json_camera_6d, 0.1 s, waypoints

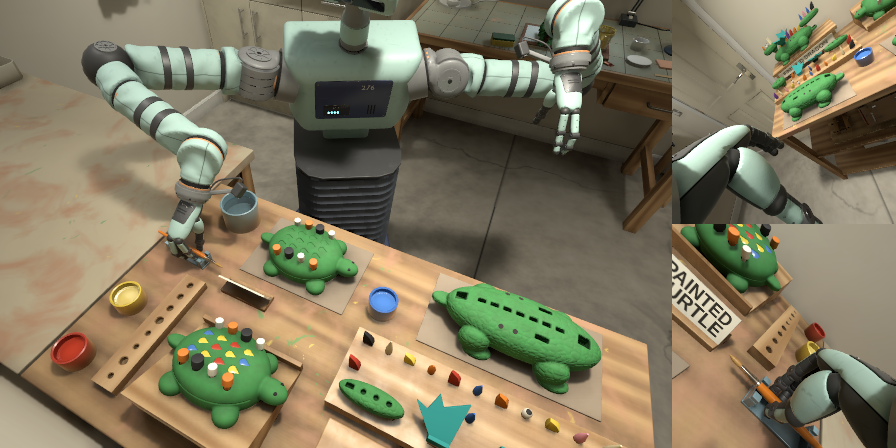R -285 55 754, -2 67 74, -52 63 -58, 7, tips 13 27 106, 21 46 107, 6 47 106. L 418 -178 739, -1 67 75, -7 -74 66, 81, tips 13 10 103, 18 -89 104, 3 -90 105. Base. Camera 632, 2 -67 -74
{"right": {"position": [-0.285, 0.055, 0.754], "rotation": [0.856, 0.395, -0.333, -0.516, 0.630, -0.580], "gripper": 0.007, "thumb": [0.013, 0.027, 0.106], "index": [0.021, 0.046, 0.107], "middle": [0.006, 0.047, 0.106]}, "left": {"position": [0.418, -0.178, 0.739], "rotation": [-0.997, 0.045, -0.060, -0.073, -0.744, 0.664], "gripper": 0.081, "thumb": [0.013, 0.010, 0.103], "index": [0.018, -0.089, 0.104], "middle": [0.003, -0.090, 0.105]}, "base": [0.000, 0.000, 0.000]}

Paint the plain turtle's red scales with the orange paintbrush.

{"right": {"position": [-0.286, 0.056, 0.754], "rotation": [0.856, 0.395, -0.333, -0.516, 0.630, -0.580], "gripper": 0.000, "thumb": [0.013, 0.030, 0.104], "index": [0.020, 0.045, 0.105], "middle": [0.005, 0.047, 0.105]}, "left": {"position": [0.419, -0.177, 0.739], "rotation": [-0.997, 0.045, -0.060, -0.073, -0.744, 0.665], "gripper": 0.081, "thumb": [0.013, 0.010, 0.103], "index": [0.018, -0.089, 0.104], "middle": [0.003, -0.090, 0.105]}, "base": [0.000, 0.000, 0.000]}
